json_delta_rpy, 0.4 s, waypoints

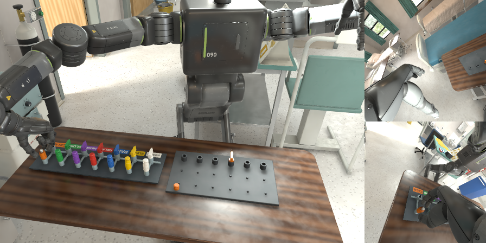R 384 -588 933, 0 0 -100, -84 55 0, 23, tips 15 28 124, 24 66 126, 6 66 126, -10 41 64, -21 39 58. L 353 267 1226, 0 0 -100, -100 0 0, 96, tips 15 12 123, 21 -106 124, 4 -106 125, -13 -107 122, -28 -104 102. Base. Camera 1052 -239 1476, -82 8 -57, 9 100 0

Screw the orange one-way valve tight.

{"right": {"position": {"x": -0.2, "y": 1.4, "z": 0.1}, "rotation": {"roll": 0.0, "pitch": -0.1, "yaw": 56.1}, "thumb": {"thumb_x": 0.3, "thumb_y": -0.5, "thumb_z": 0.0}, "index": {"index_x": 0.0, "index_y": 0.2, "index_z": 0.1}, "middle": {"middle_x": 0.0, "middle_y": -0.1, "middle_z": 0.0}, "ring": {"ring_x": -0.1, "ring_y": -0.3, "ring_z": 1.6}, "little": {"little_x": -0.1, "little_y": 0.0, "little_z": 1.2}}, "left": {"position": {"x": 0.1, "y": 0.1, "z": -0.2}}}
